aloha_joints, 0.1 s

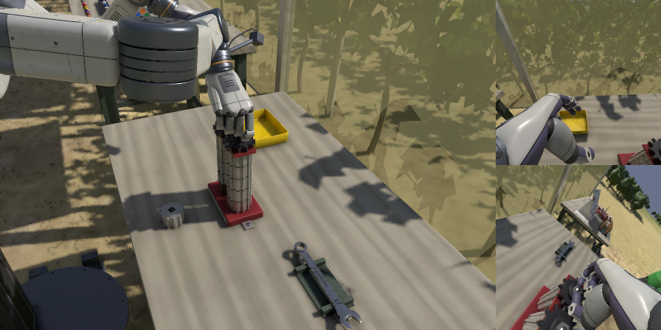R joints 87 34 -101 97 67 -110 149, 538 -229 217, 0 0 -100, 6 -100 0, 4, tips 19 33 106, 19 60 108, 6 44 63, -10 41 57, -21 40 52. L joints 34 16 -30 115 21 -87 68, 574 40 292, 15 -56 -82, -97 -26 0, 72, tips 15 -3 124, 24 -90 125, 6 -90 125, -10 -40 66, -21 -39 60. Torso joints 762. Base. Camera 274 -877 677, 32 73 -61, 92 -40 1
[0.590, 0.274, -0.518, 2.013, 0.364, -1.513, 1.188, 0.75, 0.015, -0.003, 0.124, 0.024, -0.090, 0.125, 0.006, -0.090, 0.125, -0.010, -0.040, 0.066, -0.021, -0.039, 0.060, 1.515, 0.593, -1.760, 1.700, 1.177, -1.919, 2.606, 0.05, 0.019, 0.033, 0.106, 0.019, 0.060, 0.108, 0.006, 0.044, 0.063, -0.010, 0.041, 0.057, -0.021, 0.040, 0.052, 0.762, 0.000, 0.000, 0.000]

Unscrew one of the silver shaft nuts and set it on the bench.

[0.594, 0.274, -0.519, 2.009, 0.365, -1.514, 1.188, 0.75, 0.015, -0.003, 0.124, 0.024, -0.090, 0.125, 0.006, -0.089, 0.125, -0.010, -0.040, 0.066, -0.020, -0.039, 0.060, 1.595, 0.619, -1.868, 1.778, 1.140, -1.802, 2.481, 0.00, 0.019, 0.051, 0.096, 0.022, 0.041, 0.096, 0.006, 0.045, 0.063, -0.010, 0.041, 0.056, -0.021, 0.040, 0.052, 0.760, 0.000, 0.000, 0.000]
